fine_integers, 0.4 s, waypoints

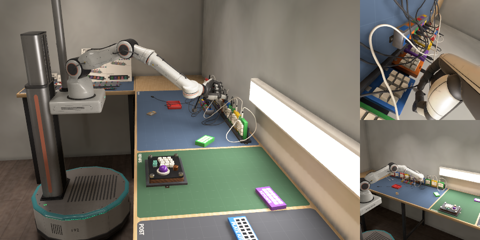R 931 -173 127, 97 -1 -24, 0 100 -3, 0, tips 24 54 155, 27 76 157, 10 64 88, -14 61 79, -31 60 72. Base. Camera 420 -1955 659, 12 93 -35, 99 -12 1
93079,-17332,12661,-230,18154,-280,0,2404,5371,15531,2693,7597,15741,964,6448,8840,-1404,6134,7938,-3136,5979,7187,0,0,0

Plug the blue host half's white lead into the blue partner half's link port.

93077,-17316,11092,-227,18168,-288,0,2911,8308,13701,3264,4812,13754,960,6419,8796,-1460,6116,7840,-3129,5965,7204,2,-10,0
